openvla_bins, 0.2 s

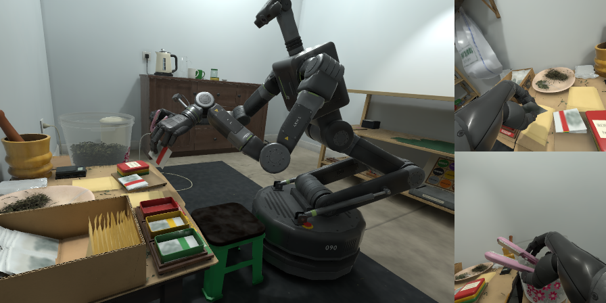R -343 -144 1189, -32 55 -77, -74 -66 -16, 37, tips 12 19 124, 24 72 125, 6 71 125, -10 41 61, -22 40 55. L -227 -7 781, -50 86 14, 37 6 93, 2, tips 14 -38 123, 24 -53 125, 6 -56 125, -10 -42 59, -22 -40 54. Base. Camera 379, 8 -96 -28

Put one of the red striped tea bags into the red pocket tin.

128 128 128 128 128 128 58 128 128 128 128 128 128 128 128 128 128 128 128 128 128 128 132 132 113 128 106 110 0 128 128 128 128 128 128 128 128 128 128 128 128 128 128 128 128 128 128
